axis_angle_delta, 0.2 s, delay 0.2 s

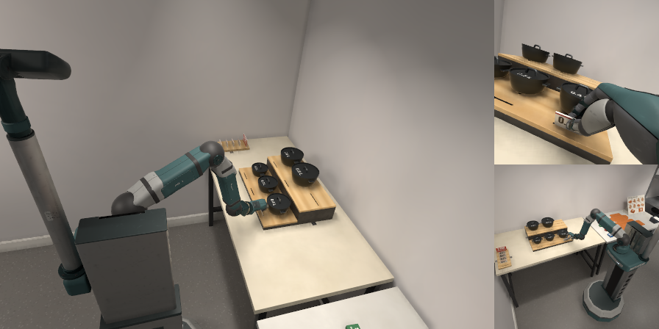R 322 -584 67, 45 -33 -83, -5 -94 34, 0, tips 15 39 125, 22 53 125, 5 53 126. Base. Camera -762 -131 1151, 78 -26 -57, -27 -96 7

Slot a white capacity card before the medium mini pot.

position: 0.7 -0.1 -0.2; rotation: -0.59 -0.07 0.80 1.0; thumb: 0.1 1.1 -0.4; index: -0.1 -0.6 -0.2; middle: 0.0 -0.4 -0.2
base: 0.0 0.0 0.0
